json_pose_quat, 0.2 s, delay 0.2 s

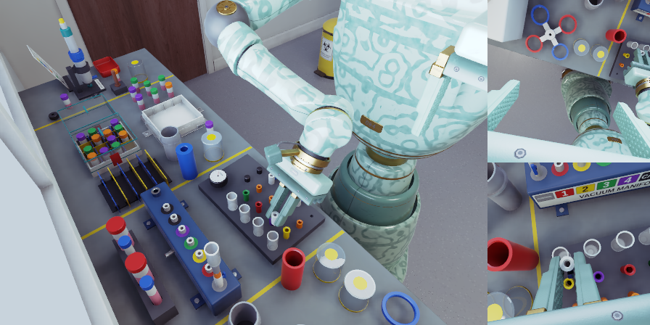R 496 33 103, 54 -2 -84, -3 -100 0, 14. L 445 258 410, 0 0 -100, 0 -100 0, 110. Base. Camera 768 296 657, -41 -55 -73, -77 64 -4
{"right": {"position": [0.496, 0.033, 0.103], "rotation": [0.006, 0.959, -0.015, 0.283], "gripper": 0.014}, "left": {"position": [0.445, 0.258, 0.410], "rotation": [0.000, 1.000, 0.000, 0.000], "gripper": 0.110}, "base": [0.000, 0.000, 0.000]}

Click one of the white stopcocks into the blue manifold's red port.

{"right": {"position": [0.588, 0.024, 0.109], "rotation": [0.010, 0.958, -0.026, 0.287], "gripper": 0.000}, "left": {"position": [0.444, 0.258, 0.410]}}
